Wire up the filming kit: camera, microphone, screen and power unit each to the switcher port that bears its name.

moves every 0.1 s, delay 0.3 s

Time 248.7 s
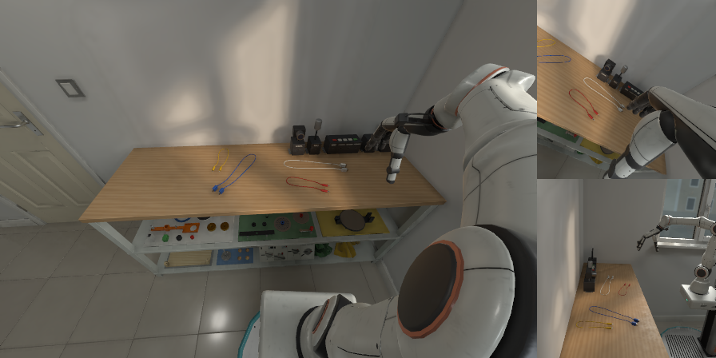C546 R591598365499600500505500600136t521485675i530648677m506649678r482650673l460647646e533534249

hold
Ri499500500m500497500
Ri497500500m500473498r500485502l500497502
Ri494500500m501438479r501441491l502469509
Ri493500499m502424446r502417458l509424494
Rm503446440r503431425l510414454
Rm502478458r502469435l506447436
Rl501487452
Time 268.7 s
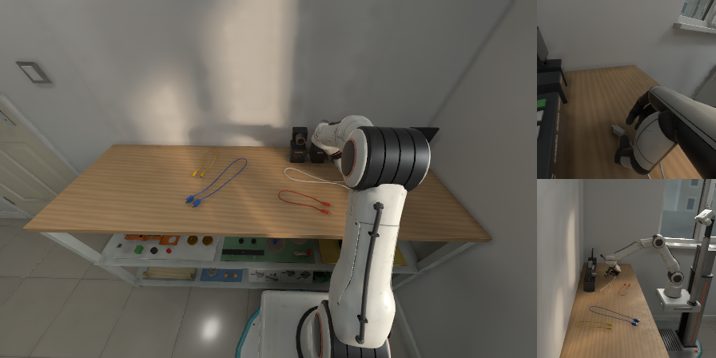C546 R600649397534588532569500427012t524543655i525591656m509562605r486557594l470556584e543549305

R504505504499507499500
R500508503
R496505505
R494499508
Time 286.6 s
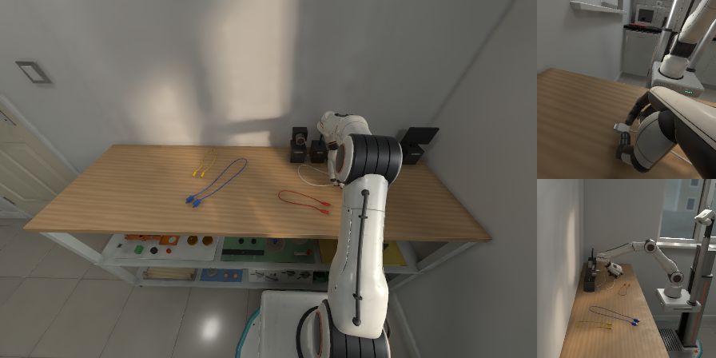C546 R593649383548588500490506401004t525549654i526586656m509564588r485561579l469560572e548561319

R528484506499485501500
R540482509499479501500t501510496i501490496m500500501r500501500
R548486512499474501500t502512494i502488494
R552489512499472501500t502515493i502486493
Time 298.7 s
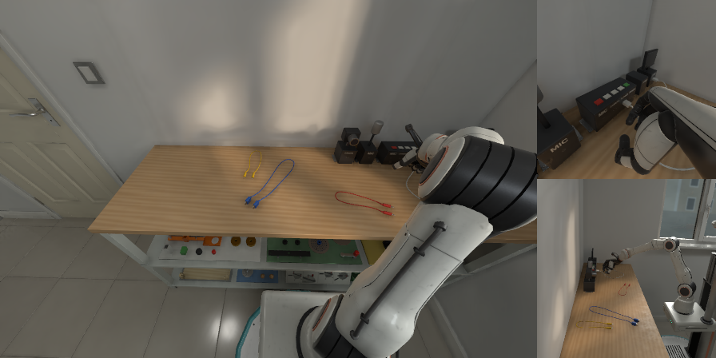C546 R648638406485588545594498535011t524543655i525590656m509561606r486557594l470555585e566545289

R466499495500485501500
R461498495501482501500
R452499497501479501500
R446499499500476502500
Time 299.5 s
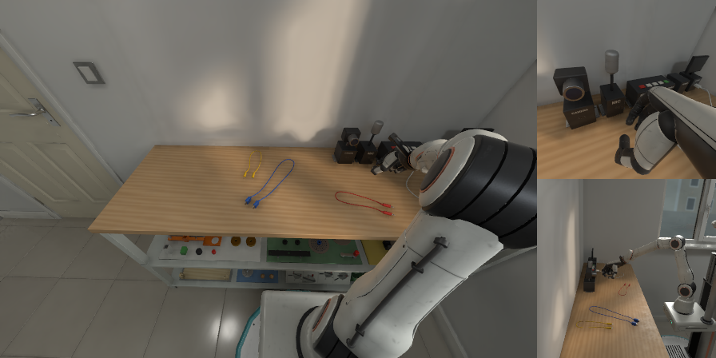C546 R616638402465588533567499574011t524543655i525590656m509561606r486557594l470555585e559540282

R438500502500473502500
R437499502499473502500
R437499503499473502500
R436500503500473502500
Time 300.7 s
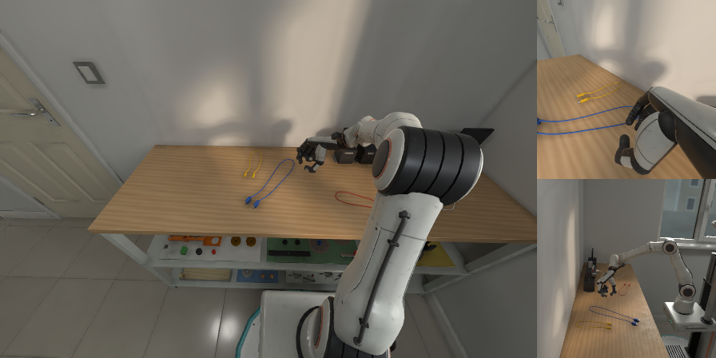C546 R534639404457587477454501589011t524543655i525590656m509561606r486557594l470555585e552546300

R439507513499475501500
R442507512500477502500
R451507510500481502500
R459507508500484501500
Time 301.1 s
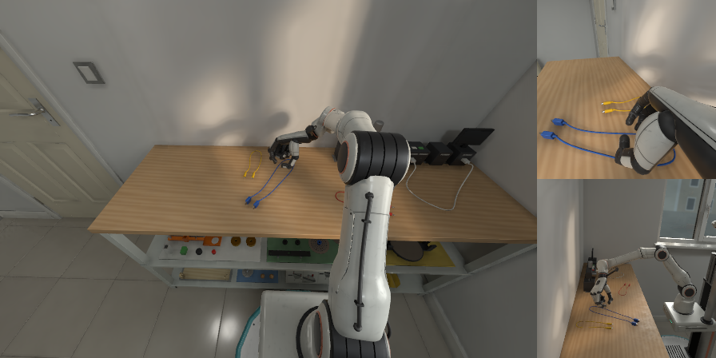C546 R507641408470587460423503564011t524543655i525590656m509561606r486557594l470555585e545558317

R472511505500488501500
R481515503499491501500
R491512501
R497506500500499501500
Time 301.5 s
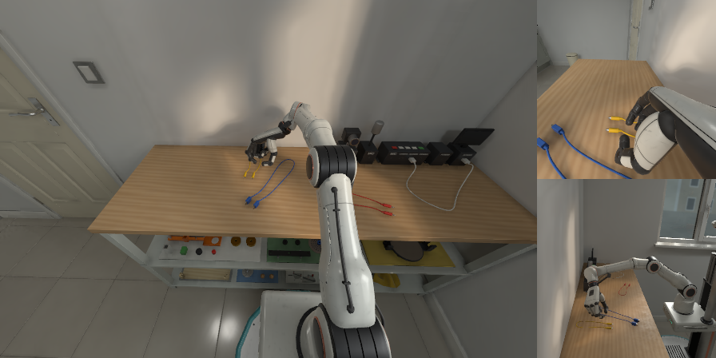C546 R486644412483586452407503537011t524543655i525590656m509561606r486557594l470555585e535577332

R500499499
hold
hold
hold
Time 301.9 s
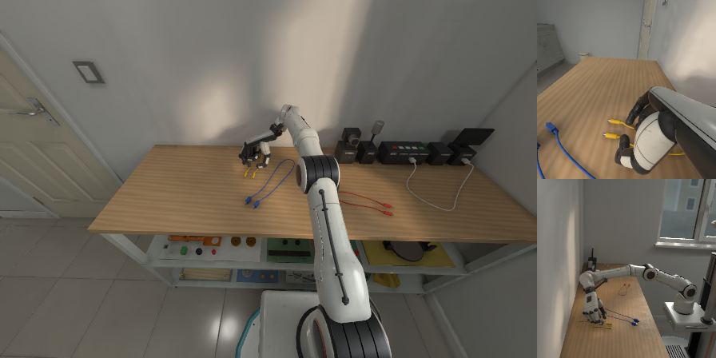C546 R481649413487586450404502529011t524543655i525590656m509561606r486557594l470555585e532587337

hold
hold
R502499499
R503499499
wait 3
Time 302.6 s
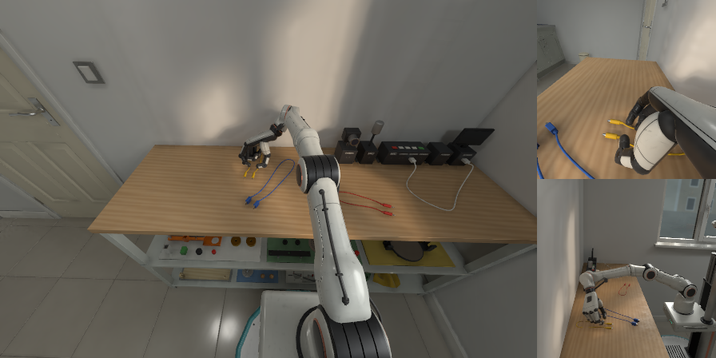C546 R481649413487586450404502529011t524543655i525590656m509561606r486557594l470555585e532587337

R499503491501494502500
R498507482501488505500
R498509478501486506500
R499508480500487505500
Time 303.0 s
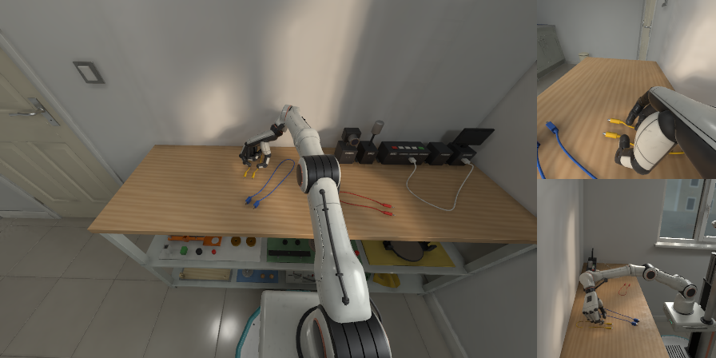C546 R482649413487586450404501528011t524543655i525590656m509561606r486557594l470555585e532587337

R500507487500492503500
R502507494
R508504496
R513502497
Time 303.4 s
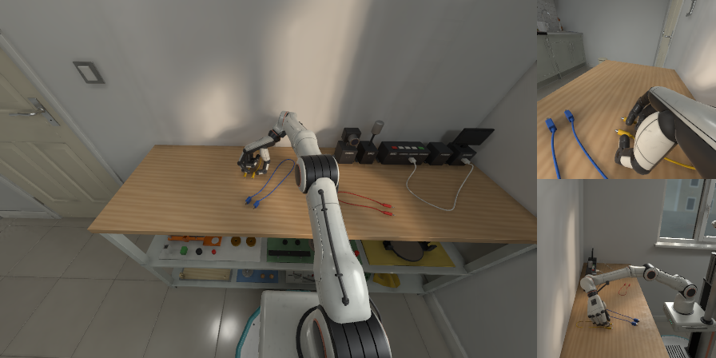C546 R481653405490586450401494509011t524543655i525590656m509561606r486557594l470555585e531587337

R516499497
R515500497
R511501499500499498500
R506503501499499496500
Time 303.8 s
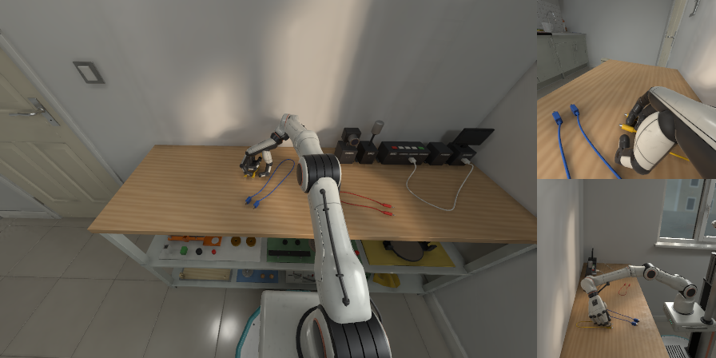C546 R484655404490586450401493508011t524543655i525590656m509561606r486557594l470555585e532586337

R502505501499500494500
R501505501500500494500
R501504500500500496500
Ri499501501
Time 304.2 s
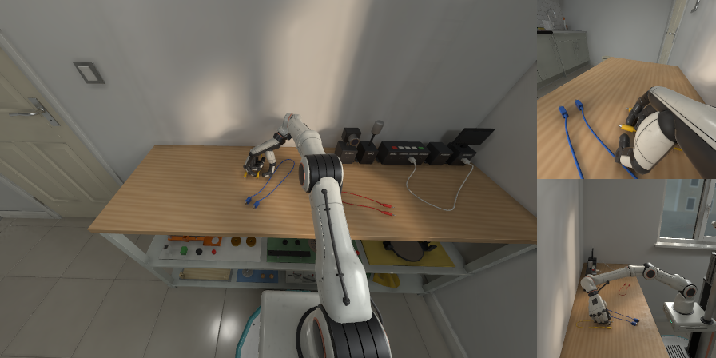C546 R488656404493586449400497508010t525544654i525590656m509561606r486557594l470555585e534586337

hold
Rt498499501
Rt498501501i500499501
Rt498504500i500496501
Rt499504500
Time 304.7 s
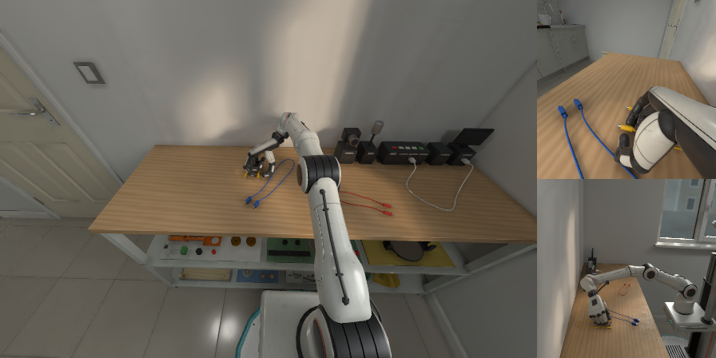C546 R488656405497586449400502508009t526544654i525589656m509561606r486557594l470555585e532587338

Rt499504500i500496501
Ri500496501
Ri500496501
Rt499503500i501496500
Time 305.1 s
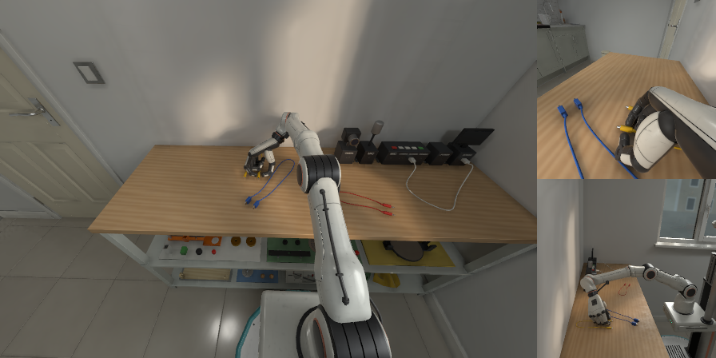C546 R488656405497586449400502508005t526548654i525586656m509561606r486557594l470555585e532587337

Rt499503500i501496500
Ri500496500
Rt498503501i499501501
Rt499501500i500499500m500500499r500500499l500500499
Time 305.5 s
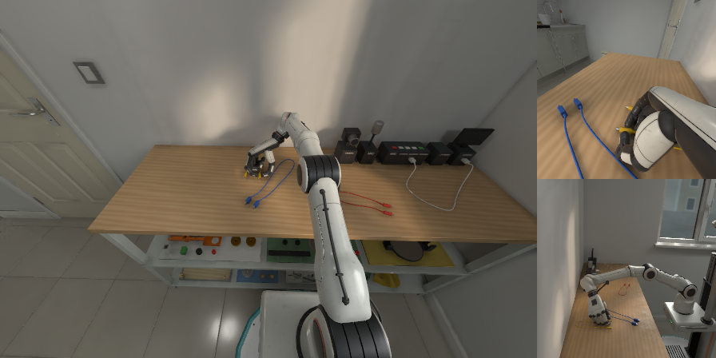C546 R488656405497586449400502508000t526550654i526582656m509561606r486557594l470555585e532587337

Rt500504498i501496498m500500496r500500496l500501497
Rt500507496i502492496m500499495l501501496
Ri501492496m500500495r500500496l501501496
R500502498t499508497i501492497m500500495r500500496l501501496
R500500498m500500495r500500496
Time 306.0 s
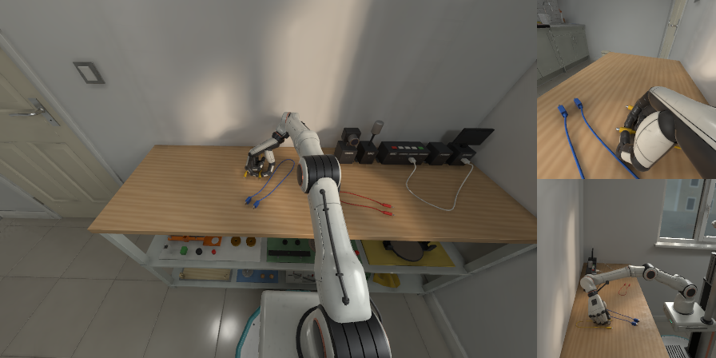C546 R489656405497586449400502508000t526551654i526580656m509562604r486557593l469556584e532587337

R500497498m500500496r499501496l501501497
R500493499t500509497m500500496r499501496l500501497
R500488499t501508497m500500496r500501496l500501497
R500485499t500505498i500496498m500500496r500501496l500501497
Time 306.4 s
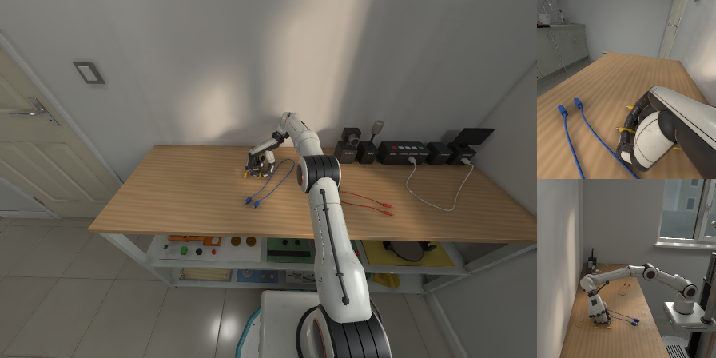C546 R489656405497586449400502508000t526552654i527578655m509561597r486557587l470557578e532587337

R500485499t500504499i500497499m500501497r500501497l500501497
R500490499m500502498r499501497
R501495499t500504498m500502498r499502498
Rt501505498i501496498
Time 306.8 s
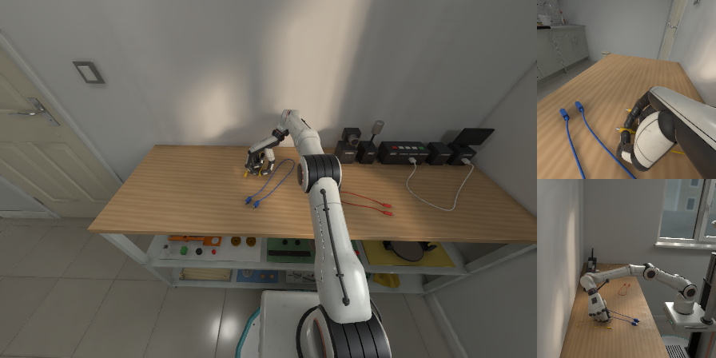C546 R488652404497586449400502508000t525552654i526578656m509561592r486558582l469559575e532586337

hold
hold
R500482498
R500467498
